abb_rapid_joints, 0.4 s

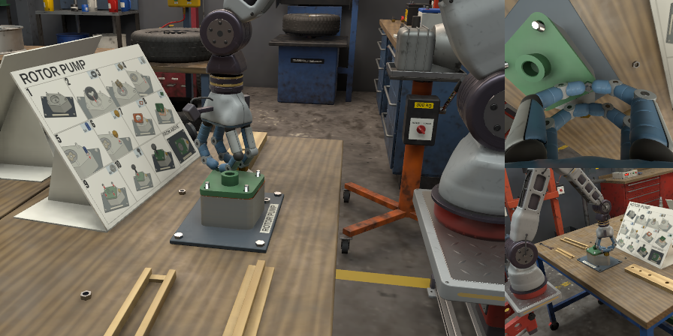R joints 3 22 121 0 36 32, 760 -26 73, 1 0 -100, 82 -58 1, 8, tips 17 -12 131, 18 12 131, -18 5 129, -18 -6 129. Torso joints 344. Base. Camera 554 849 405, 16 -92 -34, -98 -18 1
MoveAbsJ [3.2,22.1,121.3,-0.2,35.8,32.2], vmax, fine, tool0;
g_MoveTo 7.8;
Set_thumb [17.5,-11.9,130.6];
Set_index [18.4,11.9,131.1];
Set_middle [-18.4,4.5,129.0];
Set_ring [-18.4,-5.7,128.7];
Set_torso [344.2];
Set_base [0.0,0.0,0.0];

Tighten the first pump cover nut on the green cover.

MoveAbsJ [2.2,21.7,122.2,-0.4,35.5,59.9], vmax, fine, tool0;
g_MoveTo 0.0;
Set_thumb [18.2,6.0,117.7];
Set_index [18.4,-17.1,108.1];
Set_middle [-18.4,-19.0,108.7];
Set_ring [-18.4,17.9,109.3];
Set_base [0.0,0.1,0.0];
